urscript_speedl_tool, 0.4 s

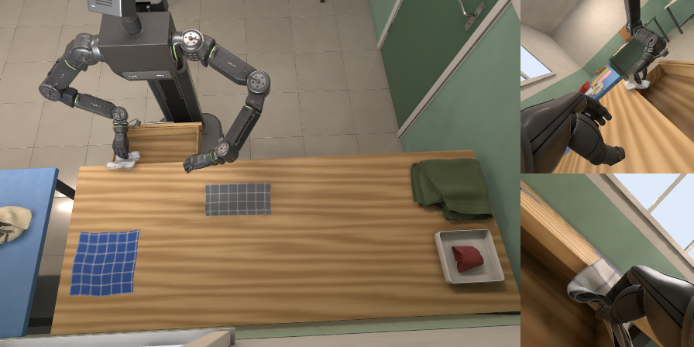R -644 1455 688, 3 85 -53, 5 -53 -84, 0, tips 11 29 106, 14 42 105, 4 42 106, -11 38 103, -23 40 92. L -281 1302 573, -34 94 -3, 94 34 8, 43, tips 12 -11 105, 18 -67 106, 3 -67 105, -11 -68 103, -23 -69 92. Base. Camera 2217, 0 92 38, 100 0 0

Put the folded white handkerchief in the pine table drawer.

speedl(in_tool([0.001, -0.132, 0.072, 0.62, 0.00, 0.01]), a=5) # right
rq_move(255) # right
set_thumb([0.000, 0.000, 0.000]) # right
set_index([0.000, 0.000, 0.000]) # right
set_middle([0.000, 0.000, 0.000]) # right
set_ring([0.000, 0.000, 0.000]) # right
set_little([0.000, 0.000, 0.000]) # right
speedl(in_tool([0.000, 0.000, 0.000, 0.00, 0.00, 0.00]), a=5) # left
rq_move(117) # left
set_thumb([0.000, 0.000, 0.000]) # left
set_index([0.000, 0.000, 0.000]) # left
set_middle([0.000, 0.000, 0.000]) # left
set_ring([0.000, 0.000, 0.000]) # left
set_little([0.000, 0.000, 0.000]) # left
set_base([0.000, 0.000, 0.000])
